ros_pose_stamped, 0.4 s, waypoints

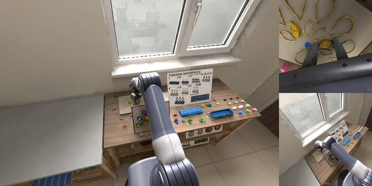R 663 48 30, 0 0 -100, 72 -70 0, 38. Base. Camera 22 140 785, 69 -12 -71, -17 -98 0
pose: {position: {x: 0.6634, y: 0.0476, z: 0.0298}, orientation: {x: 0.921, y: 0.390, z: 0.001, w: 0.001}}
gripper: {position: 0.0378}
base: {forward: 0.0000, left: 0.0000, turn_left: 0.000}

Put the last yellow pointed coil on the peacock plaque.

pose: {position: {x: 0.6549, y: 0.0570, z: 0.0609}, orientation: {x: 0.919, y: 0.394, z: 0.002, w: 0.001}}
gripper: {position: 0.0347}
base: {forward: 0.0003, left: -0.0003, turn_left: 0.001}
